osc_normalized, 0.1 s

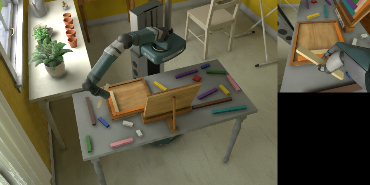R 82 -534 854, -59 13 -80, 70 59 -42, 10, tips 15 29 124, 16 63 125, 7 44 64. Base. Camera 1311 -1060 2216, -58 39 -72, 60 80 -5

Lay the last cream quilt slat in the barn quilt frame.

[0.042, 0.034, 0.012, -0.038, 0.121, -0.256, 1.00, 0.000, 0.000, 0.000, 0.000, 0.000, 0.000, 0.000, 0.000, 0.000, 0.000, 0.000, 0.000]
